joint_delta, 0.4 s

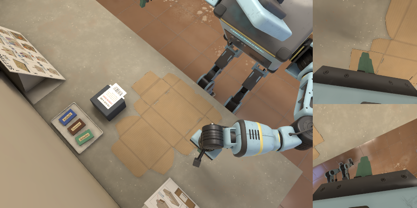R joints 80 105 -22 127 104 -105 40, 324 -478 227, 7 -15 -99, -19 -97 14, 0. L joints 128 26 -95 75 -85 89 -132, 615 161 90, 0 0 -100, 0 -100 0, 0. Torso joints 322. Base. Camera 890 161 1039, -28 -27 -92, -70 71 1

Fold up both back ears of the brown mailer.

R634572274469569771329501 L500499500498500500499500 B500500500
